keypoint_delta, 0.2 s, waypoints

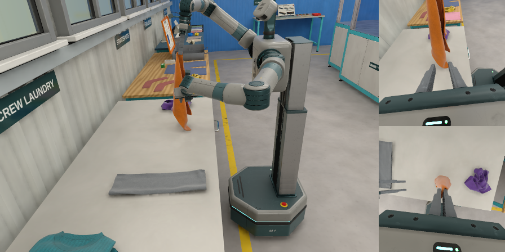R -75 334 1630, -21 98 -5, 3 6 100, 6. L -58 546 1392, -11 59 80, 99 -1 14, 39. Base. Camera 1632, -3 46 89, 100 6 0

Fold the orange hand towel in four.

R500500500500500496500500505 L500500500 B500500500
